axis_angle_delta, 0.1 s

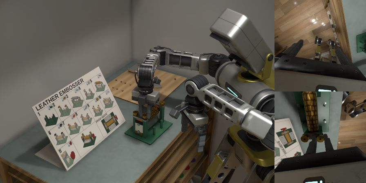R 409 -197 137, 0 0 -100, -72 70 0, 25. L 368 165 263, 0 0 -100, 0 -100 0, 110. Base. Camera 862 1045 1045, -27 -81 -51, -95 32 -1

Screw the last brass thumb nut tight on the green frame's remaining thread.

right position: 0.0 0.0 -0.1; rotation: 0.00 0.00 -1.00 12.5; gripper: 0.0
left position: 0.0 0.0 0.0
base: 0.0 0.0 0.0
